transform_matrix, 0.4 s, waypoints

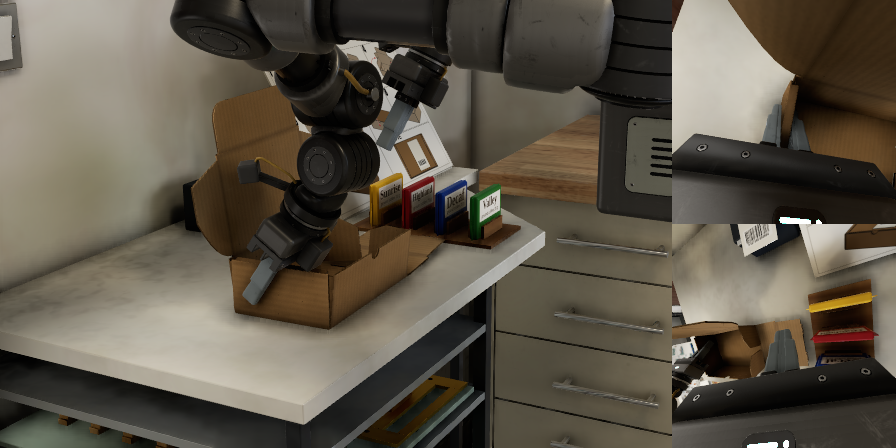R 594 -225 1058, 32 36 -87, 7 -93 -36, 0. L 564 145 944, 56 4 -82, 6 -100 0, 9. Camera -226 1183 1403, 52 -81 -28, -84 -54 -3
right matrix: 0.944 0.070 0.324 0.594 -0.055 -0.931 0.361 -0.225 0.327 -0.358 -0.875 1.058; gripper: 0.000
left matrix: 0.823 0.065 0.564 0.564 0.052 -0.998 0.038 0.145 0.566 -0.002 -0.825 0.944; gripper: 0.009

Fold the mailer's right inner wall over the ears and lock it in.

right matrix: 0.944 0.069 0.321 0.597 -0.054 -0.931 0.361 -0.225 0.324 -0.358 -0.876 1.056
left matrix: 0.828 0.066 0.557 0.564 0.057 -0.998 0.033 0.145 0.558 0.005 -0.830 0.919; gripper: 0.005
